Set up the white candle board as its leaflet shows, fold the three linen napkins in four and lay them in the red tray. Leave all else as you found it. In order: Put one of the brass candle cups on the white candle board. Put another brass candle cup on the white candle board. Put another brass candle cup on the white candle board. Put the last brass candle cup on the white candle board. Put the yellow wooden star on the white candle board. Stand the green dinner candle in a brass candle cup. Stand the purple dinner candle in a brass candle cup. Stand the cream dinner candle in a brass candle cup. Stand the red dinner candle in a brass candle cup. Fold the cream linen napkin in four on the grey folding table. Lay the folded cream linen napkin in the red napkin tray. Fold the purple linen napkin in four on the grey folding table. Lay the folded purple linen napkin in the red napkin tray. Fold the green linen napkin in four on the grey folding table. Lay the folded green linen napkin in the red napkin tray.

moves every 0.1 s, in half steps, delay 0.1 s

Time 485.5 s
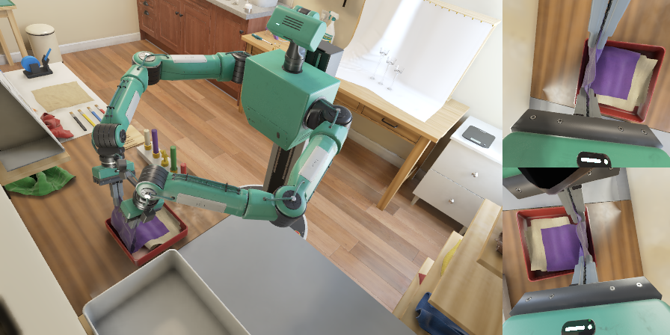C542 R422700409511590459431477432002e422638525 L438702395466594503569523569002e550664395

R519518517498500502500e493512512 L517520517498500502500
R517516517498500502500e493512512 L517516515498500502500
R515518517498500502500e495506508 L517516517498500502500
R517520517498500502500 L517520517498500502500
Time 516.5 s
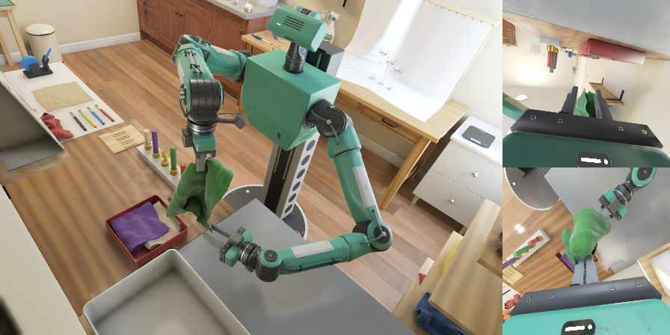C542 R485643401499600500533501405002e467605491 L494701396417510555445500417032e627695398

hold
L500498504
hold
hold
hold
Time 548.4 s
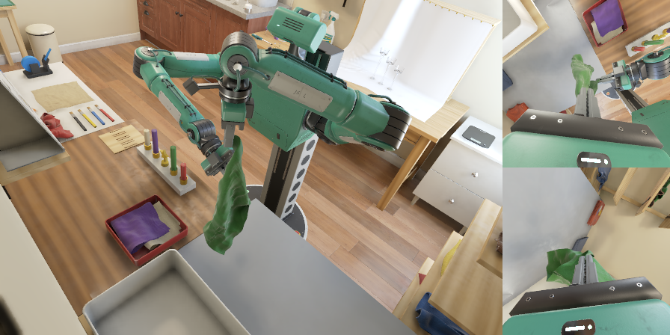C542 R513669410560536429565426518002e424633522 L502616396500600500492500600002e591591399

hold
hold
hold
hold
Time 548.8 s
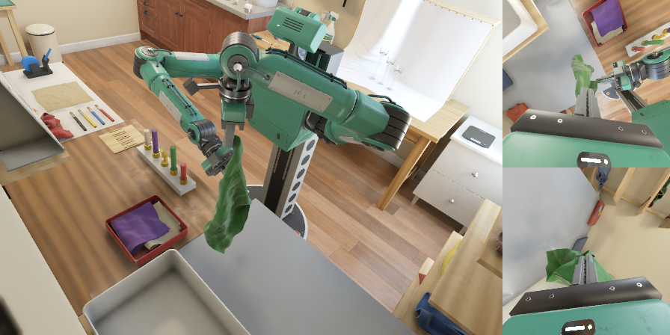C542 R514670410560536429565426518002e425632522 L502616396500600500492500600002e591591399

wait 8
B498503498
B492508493
B485515487
B479522482
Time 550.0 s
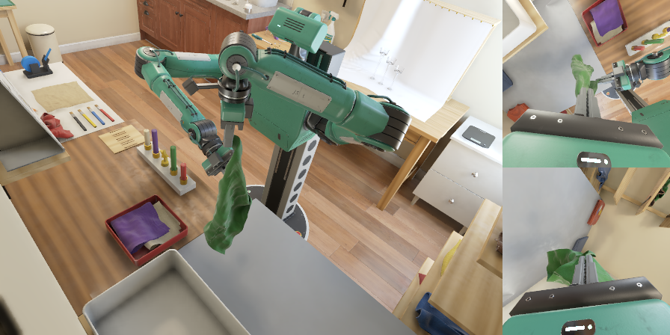C542 R514670411559536428565426517002e427632523 L502616397500600500494500600002e591591399

B473530477
L506498500500500500500 B467535473
L504500498 B463540469
B460544465
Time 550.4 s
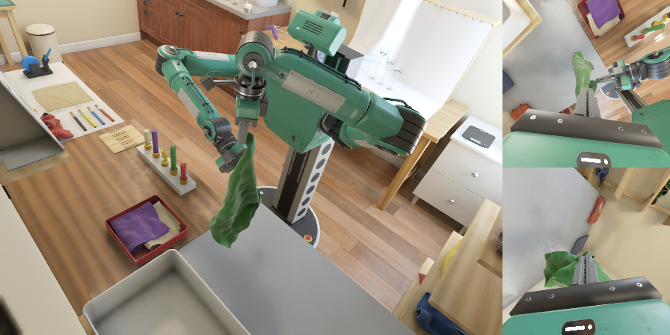C542 R525670414554536424567426512002e443632532 L512616401500600500501500600002e599591396

B457547463
B456549462
B456549461
B456549461
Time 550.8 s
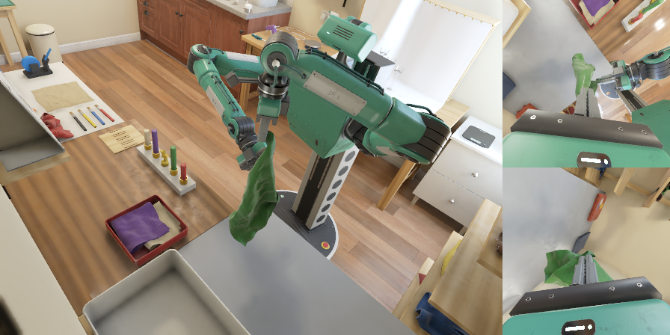C542 R539669417544536418568427504002e471632543 L525616405500600500513500599002e610591391

B457548463
B459545465
B463540468
B467535471
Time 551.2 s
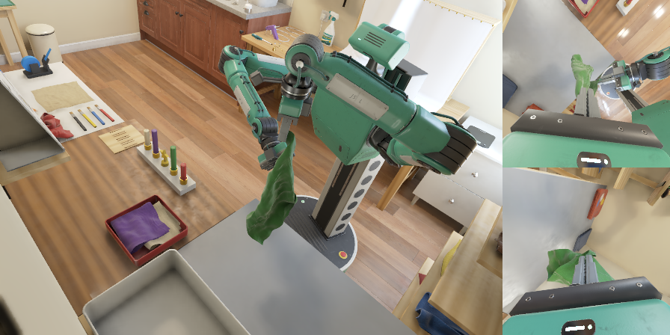C542 R553670418535536414568427496002e500632551 L538616408500600500524500597002e621591384

B472530476
B478524481
B484517486
B491509492
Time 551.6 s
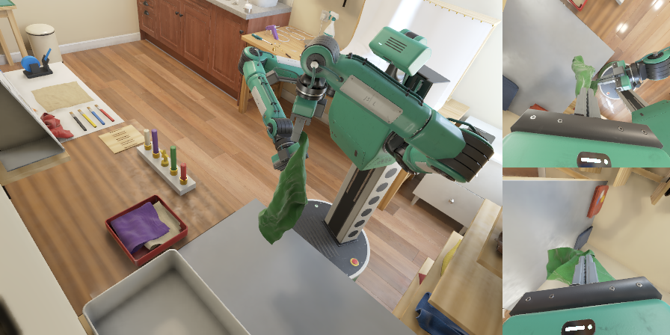C542 R562670418529536411567427492002e520633555 L546616409500600500531500595002e627591379

hold
hold
hold
hold
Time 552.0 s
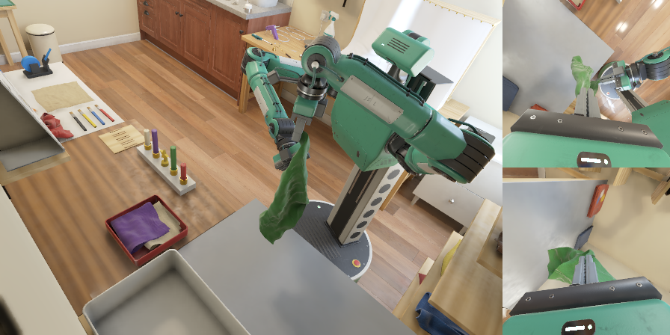C542 R562670419528536411567426491002e523633556 L546616410501600500532500595002e628591379

hold
hold
hold
hold
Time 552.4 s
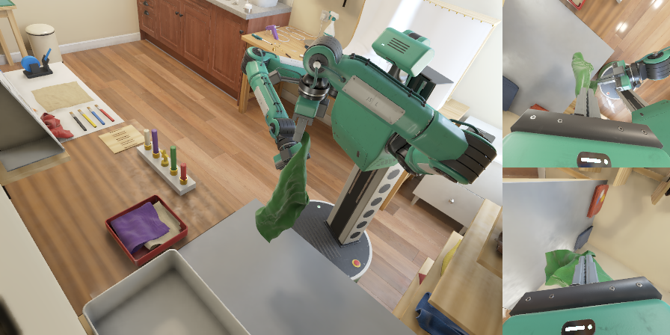C542 R563670418528536411567427491002e523632556 L547616410500600500531500595002e629591378

hold
R508496505506502502500 L502502498500494500500
R512492505512502503500 L500510494500488500500
R516488505518504505500 L497518488500484500500
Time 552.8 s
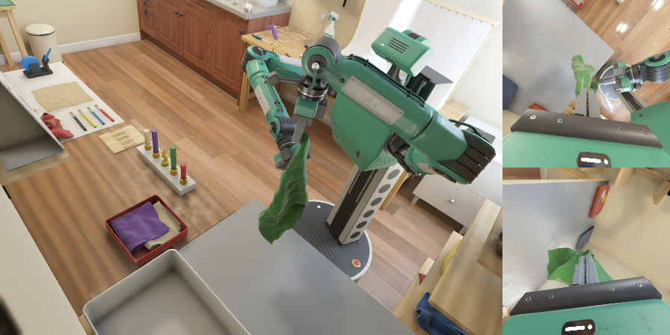C542 R563669419527539412568427489002e524631555 L546616409500600500528500596002e629591378

R518488507523504508500 L493522485500478498500
R517486509527506508500 L493526483500474498500
R517484511528506506500 L493526481500474500500
R519484511527504508500 L493526481500474500500
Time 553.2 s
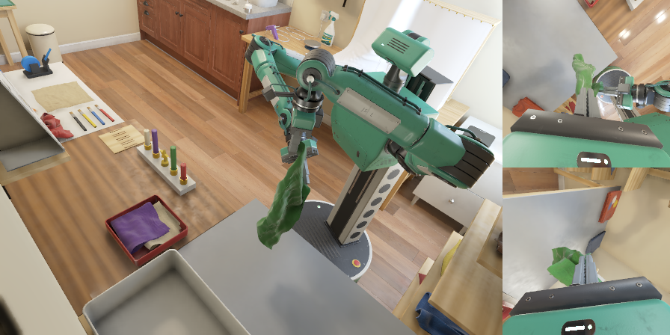C542 R566666420522555420570434474002e527619552 L544622405501600501511499599002e629593377

R517484509527506508500 L493526481500472498500e496506498
R517484509527506508500 L493528481500472498500e496504500
R517484511527506508500 L493528481500472500500
R517484511529506508500e528458468 L493528483498472500500
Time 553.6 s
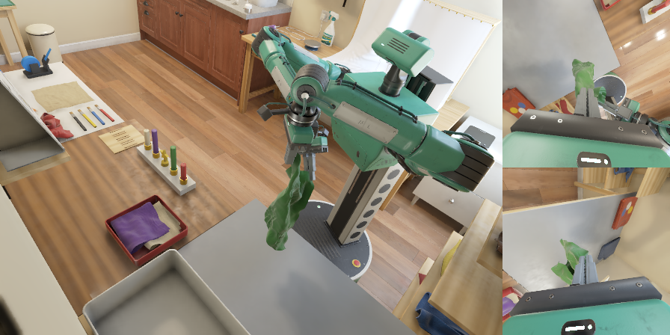C542 R570663421515572432572445458002e532608547 L543629400502600501490499600002e629594375

R517482511529506508500e531458466 L493526483498474498500
R515482513527504508500e530462468 L493526483500474498500
R515482513527504508500 L491526481500472500500
R517480513527506508500 L491526481500472500500
